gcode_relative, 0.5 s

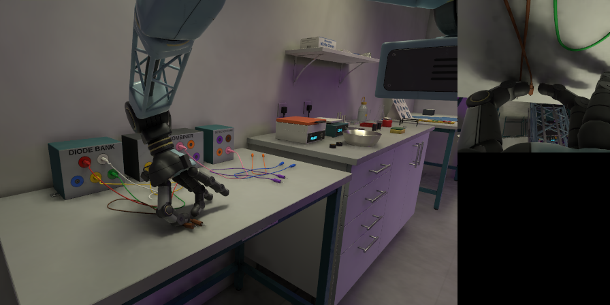R 536 283 11, -41 -13 -90, 16 -98 7, 14, tips 0 -20 158, 30 124 158, 0 18 160, -30 125 157. Camera 68 702 330, 62 -74 -24, -76 -65 2

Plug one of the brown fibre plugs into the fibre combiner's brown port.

G91 G1 X-15.0 Y-1.0 Z0.2 A0.0 B0.0 C0.0 S16.3
M100 (thumb) 0.0 -1.3 0.4
